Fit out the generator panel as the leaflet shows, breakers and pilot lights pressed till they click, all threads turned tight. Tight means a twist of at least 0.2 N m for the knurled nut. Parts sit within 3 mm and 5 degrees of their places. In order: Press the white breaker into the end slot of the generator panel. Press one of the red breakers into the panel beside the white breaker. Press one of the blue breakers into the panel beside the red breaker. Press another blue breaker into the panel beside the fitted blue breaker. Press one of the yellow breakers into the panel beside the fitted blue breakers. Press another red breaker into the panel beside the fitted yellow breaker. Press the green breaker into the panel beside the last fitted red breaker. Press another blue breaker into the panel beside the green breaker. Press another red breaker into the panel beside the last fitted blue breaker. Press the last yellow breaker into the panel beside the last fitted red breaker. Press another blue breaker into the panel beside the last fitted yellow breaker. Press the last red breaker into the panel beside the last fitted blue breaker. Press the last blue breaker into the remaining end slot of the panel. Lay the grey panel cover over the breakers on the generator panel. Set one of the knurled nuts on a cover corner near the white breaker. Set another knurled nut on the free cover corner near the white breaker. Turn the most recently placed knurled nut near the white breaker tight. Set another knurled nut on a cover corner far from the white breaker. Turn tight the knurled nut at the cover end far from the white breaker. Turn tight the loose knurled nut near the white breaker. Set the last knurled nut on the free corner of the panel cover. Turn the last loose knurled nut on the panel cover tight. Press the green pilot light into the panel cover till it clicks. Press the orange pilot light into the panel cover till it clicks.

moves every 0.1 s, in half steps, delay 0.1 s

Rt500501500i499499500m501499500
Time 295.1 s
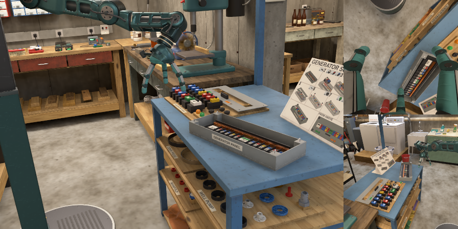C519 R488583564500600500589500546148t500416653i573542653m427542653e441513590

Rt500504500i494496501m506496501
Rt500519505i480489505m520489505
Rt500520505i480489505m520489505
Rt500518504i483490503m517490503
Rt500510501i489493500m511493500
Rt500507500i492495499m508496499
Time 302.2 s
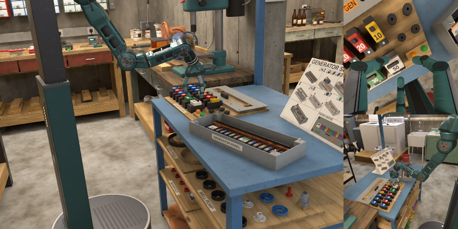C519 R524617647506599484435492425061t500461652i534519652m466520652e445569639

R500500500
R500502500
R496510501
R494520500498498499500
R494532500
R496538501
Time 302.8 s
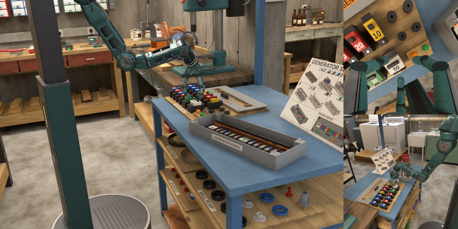C519 R524620647506598483435491424061t500461652i534519652m466520652e443570639

R498536501
R500524500
R500512500
hold
hold
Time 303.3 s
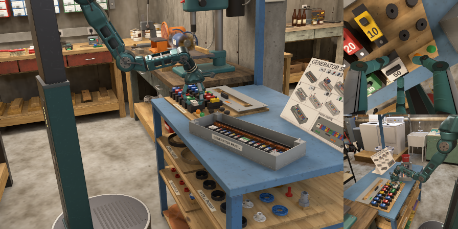C519 R523627647506598483435491424061t500461652i534519652m466519652e442570639

hold
Rt500510500m508495500
hold
hold
Rt500506500m504498500
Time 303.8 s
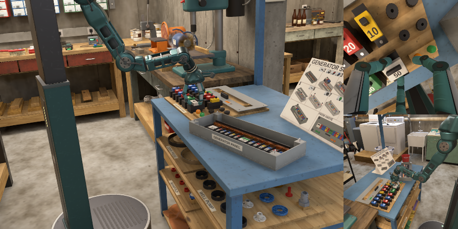C519 R523627647506598483435491424052t500468653i534519652m472516653e442570639

Rt500508499m506497500
Rt500510499m508495500
Rt500511497m510494498
Rt500512496m512493497
Rt500512495m514492495
Rt500512493m515491494
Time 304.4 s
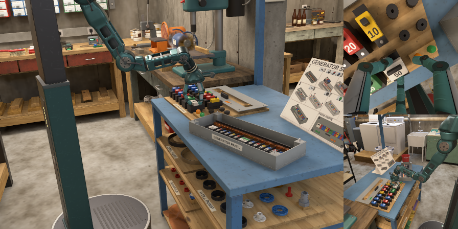C519 R523626647506598483435491424050t500470653i534519652m472516654e443570639

hold
hold
R501474498
R502444499
R502404499
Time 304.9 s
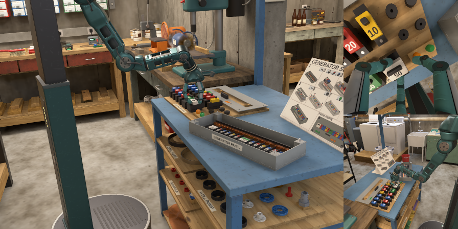C519 R523621647506598483435491424050t500470651i534519652m473516654e443570639

R503378490500498500500
R512378455500494500500
R521396417500490500500
R528418387499486502500
R532432374499482502500
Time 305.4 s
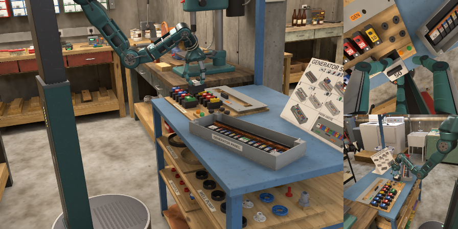C519 R527594632508598483441491420050t500470651i534519652m473516654e453564633

R533438372500480500500
R531438373500480500500
R530438375500480500500
R529442377499482502500
R528452389500486500500
